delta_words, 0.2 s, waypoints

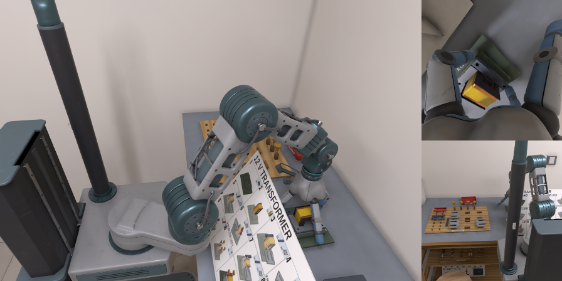R 308 718 585, 1 100 -1, 98 -1 18, 100, tips 0 -60 157, 122 0 140, 0 60 157, -122 0 140. Base. Camera 764, 1 60 80, 100 -2 0

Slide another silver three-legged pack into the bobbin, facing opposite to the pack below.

R up 3 open 1t500500500i502500498m500500500r498500498 B500500500
